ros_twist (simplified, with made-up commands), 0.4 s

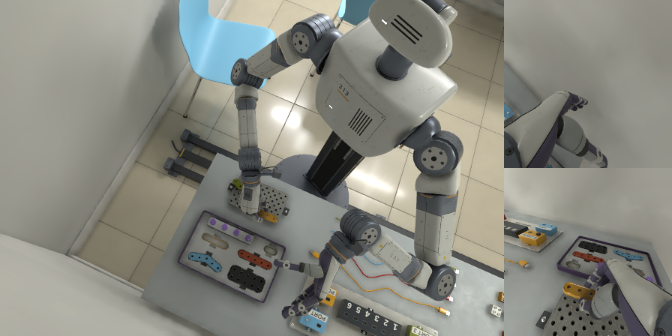R 399 9 60, -21 45 -87, 90 43 0, 9, tips 15 29 124, 16 64 125, 7 43 66, -9 40 59, -21 39 53. L 567 214 441, 83 -53 -19, -45 -82 35, 96, tips 15 12 123, 21 -106 124, 4 -106 125, -13 -107 122, -28 -104 102. Base. Camera 695 161 1312, -28 -23 -93, -76 65 7

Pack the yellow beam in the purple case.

right_twist: {linear: {x: 0.186, y: -0.043, z: 0.068}, angular: {x: 0.00, y: 0.00, z: 0.00}}
right_gripper: {position: 0.000}
right_thumb: {thumb_x: 0.000, thumb_y: 0.000, thumb_z: 0.000}
right_index: {index_x: 0.000, index_y: 0.000, index_z: 0.000}
right_middle: {middle_x: 0.000, middle_y: 0.003, middle_z: -0.006}
right_ring: {ring_x: -0.002, ring_y: 0.002, ring_z: -0.003}
right_little: {little_x: -0.001, little_y: 0.002, little_z: -0.003}
left_twist: {linear: {x: 0.000, y: 0.000, z: 0.000}, angular: {x: 0.00, y: 0.00, z: 0.00}}
left_gripper: {position: 0.096}
left_thumb: {thumb_x: 0.000, thumb_y: 0.000, thumb_z: 0.000}
left_index: {index_x: 0.000, index_y: 0.000, index_z: 0.000}
left_middle: {middle_x: 0.000, middle_y: 0.000, middle_z: 0.000}
left_ring: {ring_x: 0.000, ring_y: 0.000, ring_z: 0.000}
left_little: {little_x: 0.000, little_y: 0.000, little_z: 0.000}
cmd_vel: {linear: {x: 0.000, y: 0.000}, angular: {z: 0.000}}
